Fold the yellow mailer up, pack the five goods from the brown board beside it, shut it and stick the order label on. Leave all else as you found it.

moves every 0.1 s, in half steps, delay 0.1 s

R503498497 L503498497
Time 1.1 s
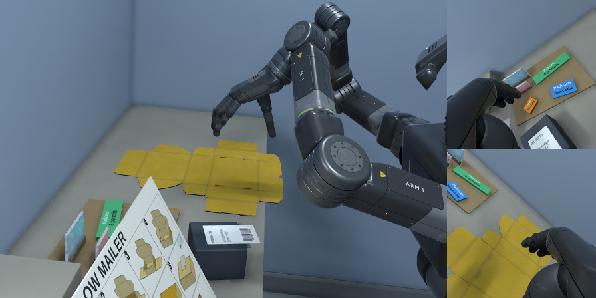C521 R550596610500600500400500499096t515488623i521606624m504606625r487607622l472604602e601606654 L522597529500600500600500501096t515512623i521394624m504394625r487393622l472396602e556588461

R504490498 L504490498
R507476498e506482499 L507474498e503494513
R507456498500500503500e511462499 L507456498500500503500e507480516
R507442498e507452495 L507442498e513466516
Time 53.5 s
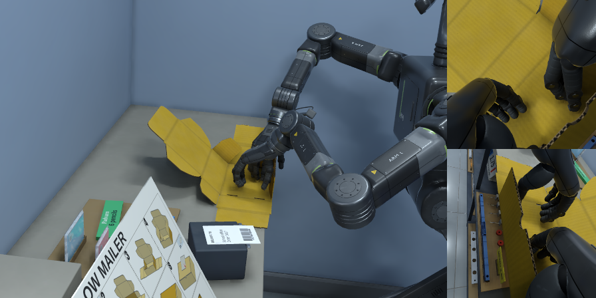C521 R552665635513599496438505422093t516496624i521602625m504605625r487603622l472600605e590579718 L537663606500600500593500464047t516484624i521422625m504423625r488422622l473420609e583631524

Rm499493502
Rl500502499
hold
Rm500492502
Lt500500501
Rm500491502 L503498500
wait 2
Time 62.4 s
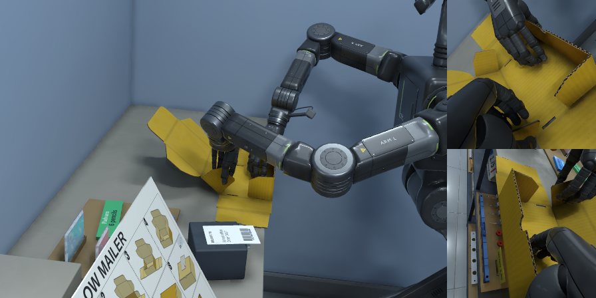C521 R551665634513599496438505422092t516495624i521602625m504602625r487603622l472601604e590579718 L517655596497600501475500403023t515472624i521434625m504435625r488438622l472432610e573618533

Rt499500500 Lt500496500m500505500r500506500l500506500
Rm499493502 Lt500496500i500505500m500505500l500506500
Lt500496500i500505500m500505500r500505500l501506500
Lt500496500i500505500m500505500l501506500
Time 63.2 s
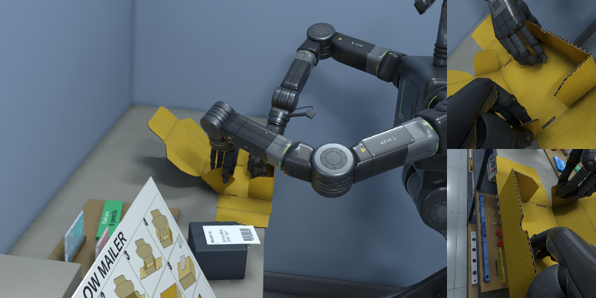C521 R552665634513599496438505421092t515495624i521602625m504602625r487603622l472601604e590579718 L517655596498600501475500403002t515463625i521445626m504447626r488449621l472446610e573618533

Lt501492497i500503498m500503498r500503500l500503500
Lt501486494i500506497m500505497r500503500
Lt502483493i500507497r500502499
Lr501503499
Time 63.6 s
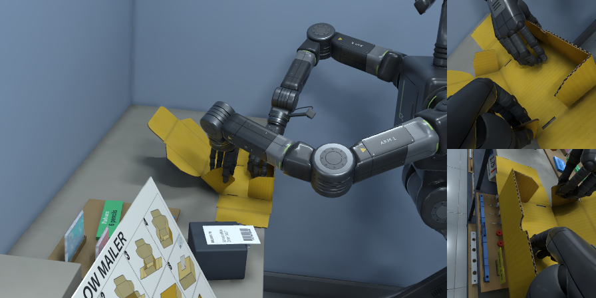C521 R552665634513599496438505421092t515495624i521602625m504602625r487603622l472601604e590579718 L517655596497600501475500403000t515462624i521447625m504448625r487450622l472449610e573618533

Lt501485494i499508497m501506497r501504498l501501500
Lr501503499
Lt501485495
Rt500501500
hold
L506500499501498508500
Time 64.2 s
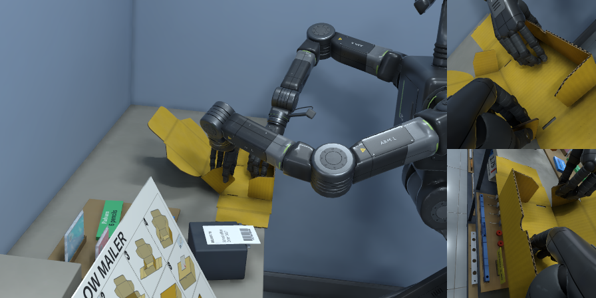C521 R552665634513599496438505421092t515495624i521602625m504602625r487603622l472601604e590579718 L517655596497600501474500403000t515461624i521447625m504448625r488450622l473450610e573618533

L511502499505498522500
Rt500499500 L517504498509500533500
L517504498508500538500
Rm500493502 L517506498508500538500i500507497r500504498
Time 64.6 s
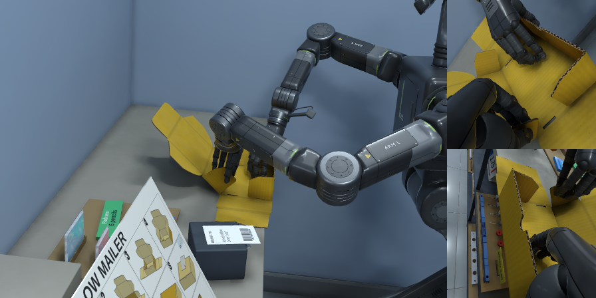C521 R552665634513599496438505421091t515496624i521602625m504602625r487603622l472601604e590579718 L518656596485599504475500403000t515461624i521447625m504448625r488450622l473450610e576621527

L517506501511500537500
L518508499511500537500
L516508500511500537500
L516508500509500536500
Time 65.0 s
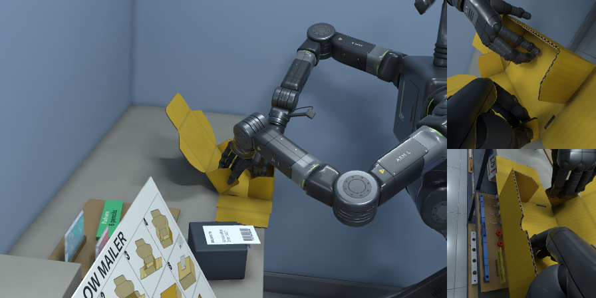C521 R552665634513599496438505422092t516495624i521602625m504602625r487603622l472601604e590579718 L521657596460591510475500403000t516461624i522447625m504448625r487450622l473450610e585627516

L514510501509500536500
L513510500510500539500
L511510499510500539500
L513512500511500537500m500505498r501505498
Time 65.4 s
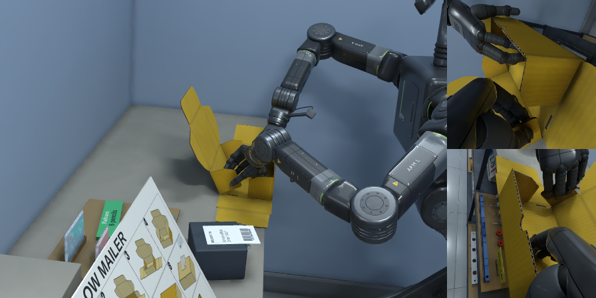C521 R552665634513599496438505422092t516495624i521602625m504602625r487603622l472601604e590579718 L523658596438577516475500403000t516461624i522447625m505449625r487450622l473450610e594632509

L512512502509500536500
L512510502508500532500
L510508500505500522500
L507508501t500485494i499506498m500505497r502506497
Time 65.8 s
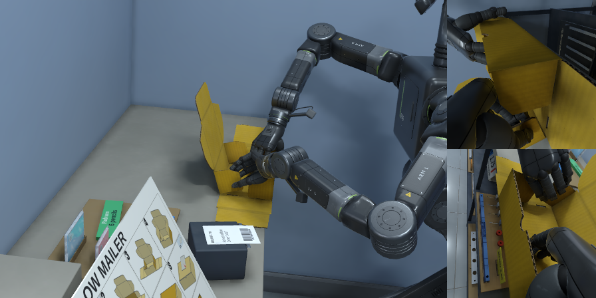C521 R552665634513599496438505422092t516495624i521602625m504602625r487603622l472601604e590579718 L525660596421559520475499403000t516461624i522447625m504448626r487450622l473450610e603637505

L507510501500500497500
R510498500506508492500 L507514501498500490500
R516468490506520492500 L508518499497500485500
R517430485505522494500t500499500e505450494 L508518499497500487500
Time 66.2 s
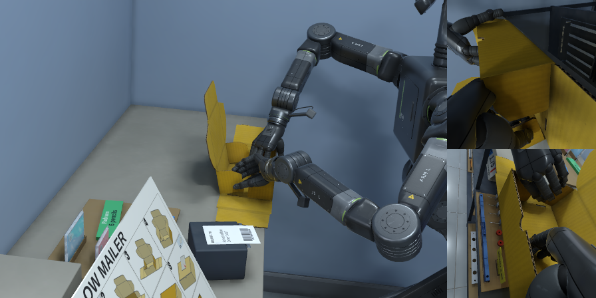C521 R552664635514599496437506423092t516495624i521602625m504603626r487603622l472601604e590579718 L526661596421558520475500403000t515461624i521448625m504449625r488450622l473450610e604637504

R512396489501516498500t500498501i500499500m500499499r500497500l500498501e520436504 L506516499498500493500
R508396509495506506500t500500501i500498500m500503498e540444527
R505416529487496516500t500502500i500501499r500499500l499500500e557478554
R499436548480490528500t500505500i500500499m500499499r500496500l500498501e577510580
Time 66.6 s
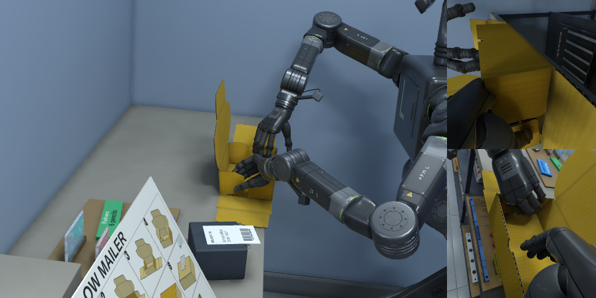C521 R554648633514599495429506430089t515493624i521599626m504596626r487600622l472600605e594568719 L527662596424562520475500403000t515461624i521447625m504449625r488451622l473450610e603637505

R497454562472484534500i500501499m500496500r500495500e592532590
R496466566470482537500t499505500i500496499m500495500l501493503
R494474562471484536500t500505500i500497498m500495500r500495500
R495478557474486533500m500495500r500495500l500496502e589578559
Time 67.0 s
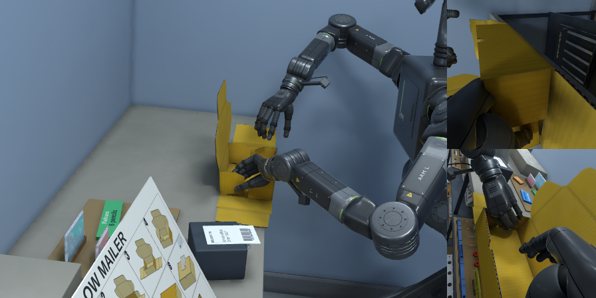C521 R553637644493597478437479425081t515499625i521595627m504595625r488596622l472597606e611573735 L527662596424563520475500403000t515461624i521447625m504449625r488451622l473450610e603637505

R493484559477486528500t500504500i500494499m500495500r500495500l500495502e583586549
R494488562480488525500t500504500i500496500m500495500r500495500e575586535 Le503498497
R493490569480488522500t500504500i500495500m500495500r500495500l500497501
R494496580479488516500t500504500i500496500m500495500r500495500l500496501 Lt502484494m501503499r500504497l500501499
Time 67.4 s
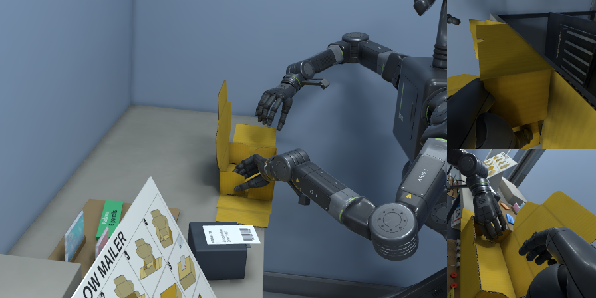C521 R551634655477589461451455426069t515504625i521588626m504589625r488590622l473591609e628589745 L527662597425563520475500403000t515461624i521447625m504449625r488451622l473450610e603637504

R494504590477488512500t500504500i500496500m500495500r500495500l500495500 L503510497
R494502580480488512500t500504500i500495500m500495500r500495500l500495500
R494502565483490512500t500504500i500496500r500496500l500496500
R495504550485492509500t500504500e514532499
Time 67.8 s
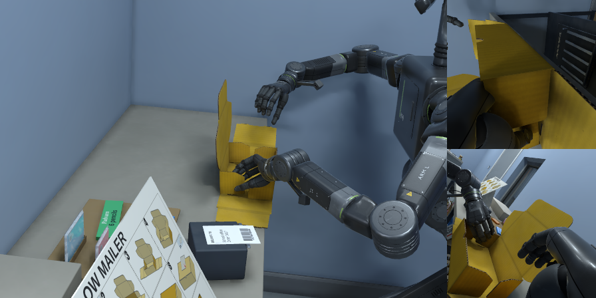C521 R550633672472580447462440430059t515509625i520584626m504583625r488584622l473585609e639597748 L527662596425563519475500403000t515461624i521447625m505449625r487451621l473451609e603636504

R497506549487494507500m500499500l500499500e514548496
R497520554488494506500t499500500m500499500r500499500e513556493
R498546566488494506500t500501500r500498500l500498500e509564489
R502574568488496506500t500506500i500496500m500498500r500497500e505572484
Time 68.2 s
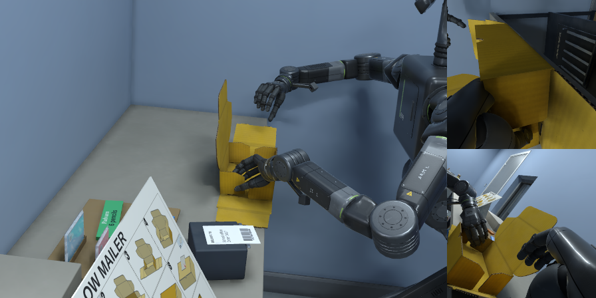C521 R549634682470572438469431435054t515512625i520581626m504580625r488582622l473583609e642605747 L527662596425563519475500403000t515461624i521447625m505449625r487451621l473451609e603636504

R503596559492498504500t500504500m500498500l500498500e503580477
R503588544495500503500t500505500i500497500e500572474
R504554521t500501500m500499500e498544483
R502518504
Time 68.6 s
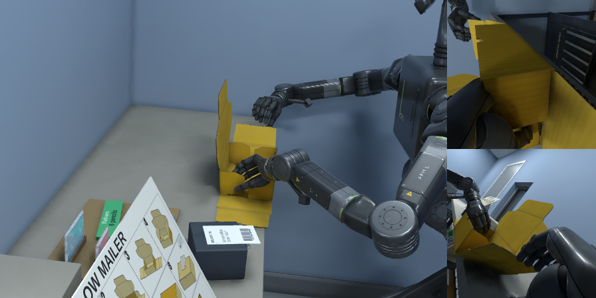C521 R550651695469567433472426439047t515516625i520578626m504578625r488579622l473581609e643620743 L527662596425563519475500403000t515461624i521447625m505449625r487451621l473451609e603636504

R500500497t500499500
R498498496501500498500
hold
hold
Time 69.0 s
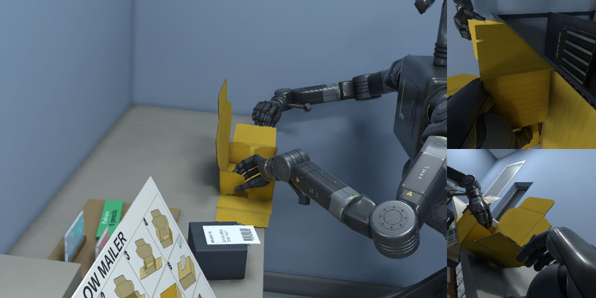C521 R550653696469567433472426439047t515516625i520578626m504578625r488579622l473581609e642621742 L527662596425563519475500403000t515461624i521447625m505449625r487451621l473451609e603636504

R495510471e498522490
R494520444500498500500t500499500i501501500m500501500r500501500l500501500e496544479
R492522427e495558471
R490510430499498502500t500497500i500503500m500502500r500502500l500502500e495556468
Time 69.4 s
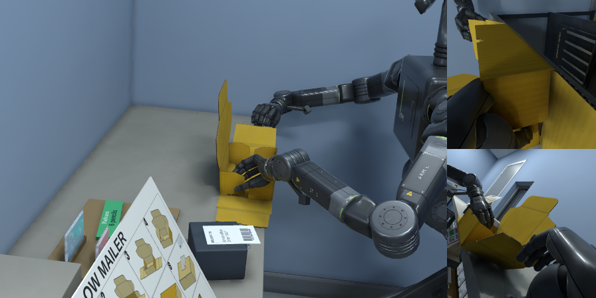C521 R549656691469567432472426439047t515516625i521578626m504578625r488579622l473581609e642626740 L527662596425563519475500403000t515461624i521447625m505449625r487451621l473451609e603636504

R490484433496494502500t500492500i500508500m500507500r500507500l500507500e487548469
R490456436495488503500t500498500i500502500m500502500r500502500l500502500e476530476
R488442436496484502500t500494500i500506500m500507500r500506500l500506500
R484446433499482502500t500498500i500501500m500503500r500502500l500501500 Lt503484494m500504498r501503499
